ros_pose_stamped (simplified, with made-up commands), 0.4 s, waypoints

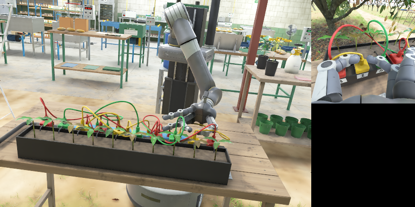R 717 322 132, 96 3 -28, 3 -100 0, 17, tips 0 -21 158, 30 122 160, 0 19 160, -30 124 157. Base. Camera 1640 534 572, -87 -36 -34, -41 91 9
pose: {position: {x: 0.7168, y: 0.3217, z: 0.1316}, orientation: {x: -0.799, y: -0.014, z: -0.601, w: 0.008}}
gripper: {position: 0.0169}
thumb: {thumb_x: 0.0000, thumb_y: -0.0212, thumb_z: 0.1581}
index: {index_x: 0.0303, index_y: 0.1215, index_z: 0.1599}
middle: {middle_x: 0.0000, middle_y: 0.0190, middle_z: 0.1603}
ring: {ring_x: -0.0303, ring_y: 0.1243, ring_z: 0.1568}
base: {forward: 0.0000, left: 0.0000, turn_left: 0.000}

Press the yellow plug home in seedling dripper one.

pose: {position: {x: 0.7172, y: 0.3214, z: 0.1314}, orientation: {x: -0.799, y: -0.012, z: -0.601, w: 0.008}}
gripper: {position: 0.0049}
thumb: {thumb_x: 0.0000, thumb_y: -0.0158, thumb_z: 0.1584}
index: {index_x: 0.0303, index_y: 0.1250, index_z: 0.1564}
middle: {middle_x: 0.0000, middle_y: 0.0114, middle_z: 0.1603}
ring: {ring_x: -0.0303, ring_y: 0.1239, ring_z: 0.1570}
